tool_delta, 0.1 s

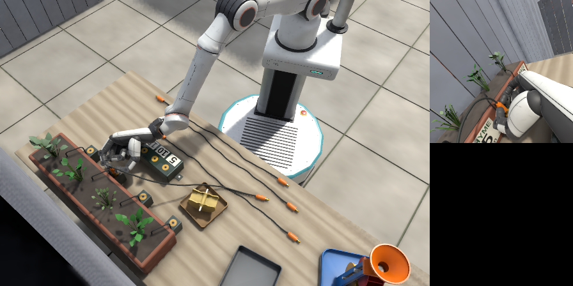R -339 1003 540, -35 39 -85, -93 -1 38, 0, tips 25 50 155, 27 80 156, 9 64 88, -15 62 79, -32 59 72. Base. Camera 1086, 1 83 55, 100 -1 0

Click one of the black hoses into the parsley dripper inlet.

R502500498500500500499t502525487i503478486m500500500r500500500l501500500 B500500500
